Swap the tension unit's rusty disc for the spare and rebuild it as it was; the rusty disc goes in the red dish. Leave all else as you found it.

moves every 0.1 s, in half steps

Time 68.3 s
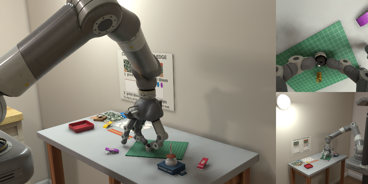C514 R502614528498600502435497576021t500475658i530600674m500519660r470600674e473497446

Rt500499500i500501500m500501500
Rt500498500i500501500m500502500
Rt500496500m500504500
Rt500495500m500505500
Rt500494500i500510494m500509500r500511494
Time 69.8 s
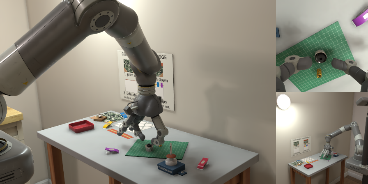C514 R502609528498600502435497576038t500468658i530621661m500530660r470624658e472495445

R506442490r500501499
R510438476i500503497
R520440453e473474460
R528446428i500503497r500502498e472478447
R537462406i500503497
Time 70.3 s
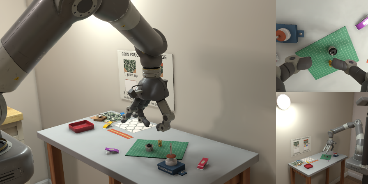C514 R508593515499600503435497576038t500468658i530619662m500530660r470623658e464487436

R543476393i500503497
R542490399i500503497
R536498412i500503497e485502456
R525506440
R515512465
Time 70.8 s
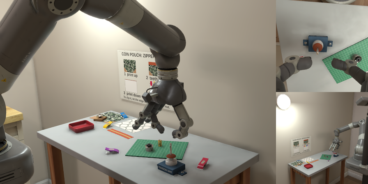C514 R517592492498600503435497576038t500468658i530616665m500530660r470623659e458485422

R507524485
R502536497i500506495
R500544500
R500546500
R498544499i500505496
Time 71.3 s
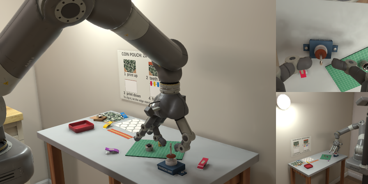C514 R518601491498600502435497576038t500468658i530618663m500530660r470623659e461489422

R498542499i500505496
R499530502i500505496e514518497
R501518503i500504496
R500508500
hold
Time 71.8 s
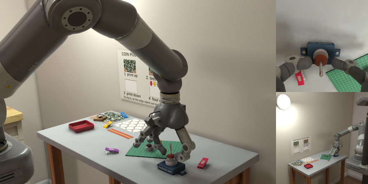C514 R517609491498600502435497576038t500468658i530624658m500530660r470623659e464493422

hold
hold
Rt500505500m500495500r500502498
hold
Rt500505500m500495500
Rt500503500m500495500
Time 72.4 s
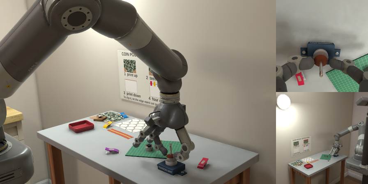C514 R517609491498600502435497576030t500472658i530624657m500525660r470622659e464493422

Rt500503500m500495500
Rm500495500
Rt500503500m500495500
Rt500499499m500499499
Rt500501499i500496504m500496498r500500499
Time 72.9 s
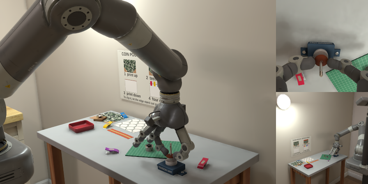C514 R517609491498600502435497576023t500474658i530624657m500520660r470622659e464493422

Rt500502498i500493506r500496503
Rt500503499i500493506m500496498r500494505
Rt500503499i500492506m500497499r500495504
Rt500503500i500492506m500497499r500497502
Ri500492506
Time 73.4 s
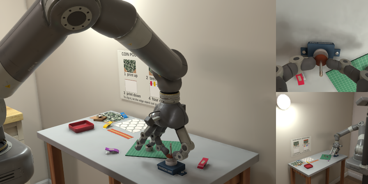C514 R517608491498600502435497576020t500476657i530613666m500519659r470611668e464493422

Ri500492505m500496499r500499500
R500498500i500493504
R500490500i500495503r500503498
R500478500t500503499i500494503m500495499
R500462500
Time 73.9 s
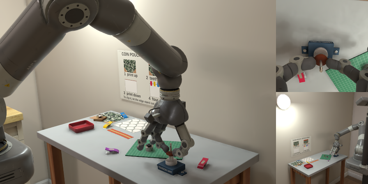C514 R517605491498600502435497576019t500476658i530603672m500518660r470608670e463492422

R500450500
R500448500
R495454504
R489468514
R476484532499496502500e499494509
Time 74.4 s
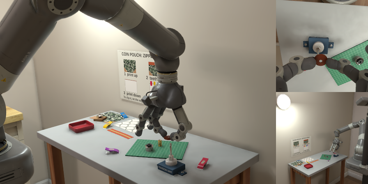C514 R516594492498600502435497576019t500476658i530601673m500518660r470609669e458485423

R459494555499494502500
R441500576500492500500
R427500596500488500500
R417498607500484500500e512496552
R415500610500482500500e516500557
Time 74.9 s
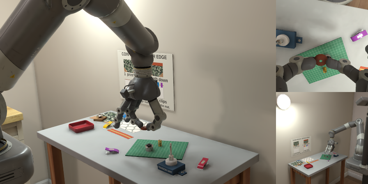C514 R499593515498600501428498569019t500476658i530601673m500518660r470609669e460483433

R413500611502480501500e515502566
R412500612502478501500e517506572
R413500611502476501500e515510578
R414500612502474501500e514514584
R414498612502472501500e512518590
